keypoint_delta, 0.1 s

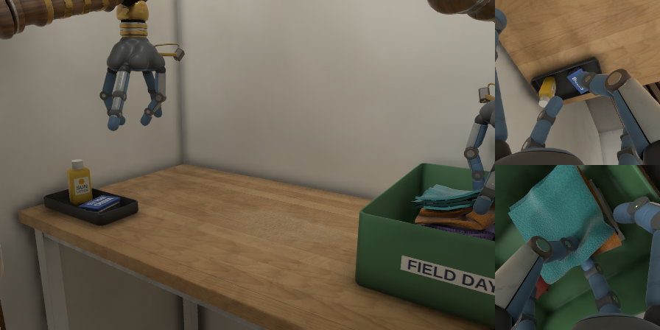R 436 224 715, -22 96 15, 79 27 -55, 7, tips 0 -12 180, 73 0 179, -2 15 181, -116 0 177. L -251 130 959, 0 100 0, 99 0 -16, 38, tips 0 12 179, 116 0 177, 0 -45 178, -129 0 171. Base. Camera 339, 0 25 97, 100 0 0

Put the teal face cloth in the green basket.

R501500499505502496495498503t500506497i500500500m502491496r500500500 L500500500495500501504500500t500500500i500500500m500500500r500500500 B500500500
